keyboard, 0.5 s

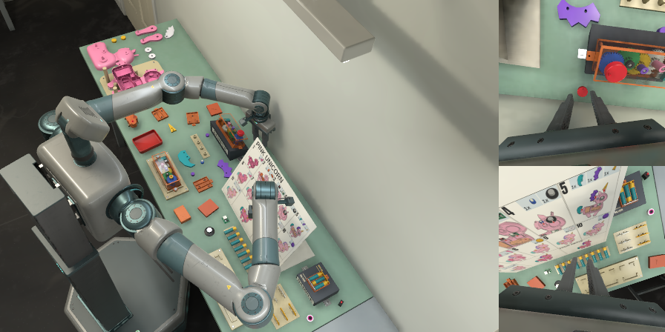R 93 1452 751, 0 100 0, -2 0 -100, 25. L 109 1569 1248, 6 100 4, -69 1 73, 42. Base. Camera 2421, 3 81 58, 100 -4 0

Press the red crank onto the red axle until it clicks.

L> f31 w1
